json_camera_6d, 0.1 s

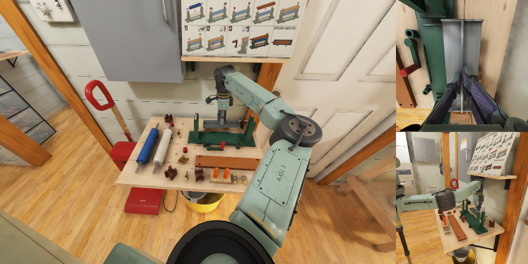R 130 -61 730, 7 75 66, 8 -66 75, 3. Base. Head 21 43. Camera 539, 0 -73 -69
{"arm": {"position": [0.130, -0.061, 0.730], "rotation": [-0.995, -0.001, 0.103, 0.078, -0.661, 0.747], "gripper": 0.003}, "base": [0.000, 0.000, 0.000], "head": [0.369, 0.758]}

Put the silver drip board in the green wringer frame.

{"arm": {"position": [0.135, -0.029, 0.697], "rotation": [-0.997, -0.036, 0.067, 0.074, -0.673, 0.736], "gripper": 0.000}, "base": [0.000, 0.000, 0.000], "head": [0.367, 0.756]}
